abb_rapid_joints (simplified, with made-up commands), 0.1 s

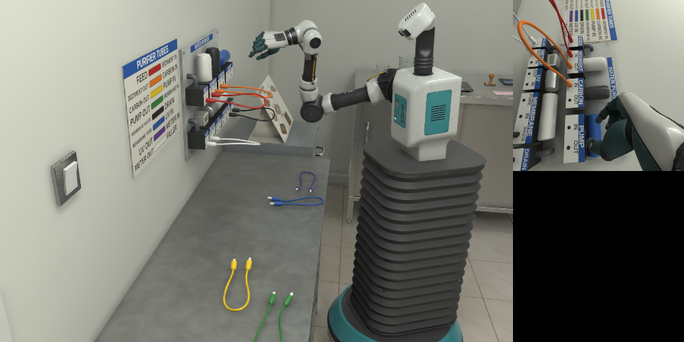R joints 62 31 124 26 -104 -31, 526 -377 1274, 62 -51 -60, 78 53 34, 16, tips 15 25 125, 15 69 126, 6 43 74, -10 40 66, -21 40 59. Torso joints 296. Base. Camera 1003 1583 1668, -22 -89 -40, -97 24 0
MoveAbsJ [61.9,31.4,123.6,25.6,-103.8,-31.4], v10, fine, tool0;
g_MoveTo 16.2;
Set_thumb [15.3,24.8,124.6];
Set_index [15.1,69.0,126.1];
Set_middle [6.3,43.0,73.5];
Set_ring [-9.8,40.2,66.3];
Set_little [-21.2,39.5,59.4];
Set_torso [295.6];
Set_base [0.0,0.0,0.0];

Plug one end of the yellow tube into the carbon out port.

MoveAbsJ [61.9,31.3,123.6,25.4,-103.8,-31.7], v10, fine, tool0;
g_MoveTo 16.1;
Set_thumb [15.2,24.9,124.6];
Set_index [15.0,68.6,126.0];
Set_middle [6.3,43.1,73.7];
Set_ring [-9.9,40.2,65.4];
Set_little [-21.9,39.4,58.7];
Set_base [0.5,0.5,0.1];
